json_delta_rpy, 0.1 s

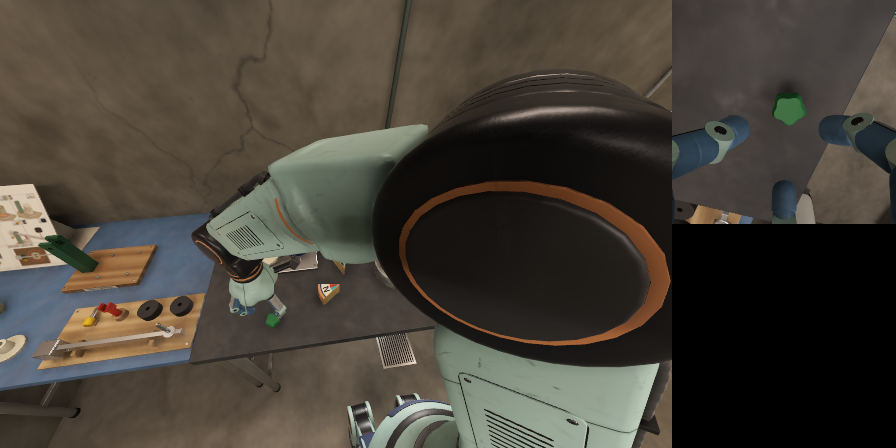R 297 331 109, 0 0 -100, -98 20 0, 53, tips 0 -35 147, 30 17 146, -30 17 146. Base. Camera 51 198 628, 67 -10 -73, -15 -99 0

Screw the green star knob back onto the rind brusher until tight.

{"arm": {"position": {"x": -1.1, "y": -0.4, "z": -10.6}, "rotation": {"roll": 0.0, "pitch": 0.1, "yaw": 3.3}, "grip": 0.38}}
